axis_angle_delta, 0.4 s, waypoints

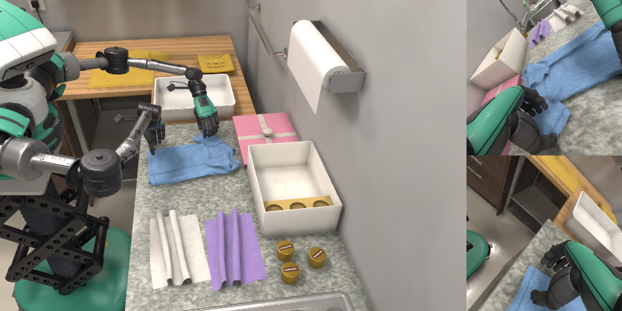R 407 64 37, 1 -11 -99, -6 99 -11, 50, tips 15 14 125, 21 79 126, 4 79 125, -13 79 122, -28 82 109. L 602 144 33, 0 -4 -100, -30 95 -4, 45, tips 15 -17 124, 21 -77 125, 4 -77 125, -12 -78 122, -27 -80 109. Base. Camera 546 -1044 890, 11 76 -64, 99 -14 0

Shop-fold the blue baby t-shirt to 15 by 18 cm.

right position: 0.0 -0.2 -1.9; index: 0.0 0.0 0.0; middle: 0.0 0.0 0.0; ring: 0.0 0.0 0.0; little: 0.0 0.0 0.0
left position: 0.0 0.0 -1.8; gripper: 4.5; thumb: 0.0 0.0 0.0; index: 0.0 0.0 0.0; middle: 0.0 0.0 0.0; ring: 0.0 0.0 0.0; little: 0.0 0.0 0.0
base: 0.0 0.0 0.0
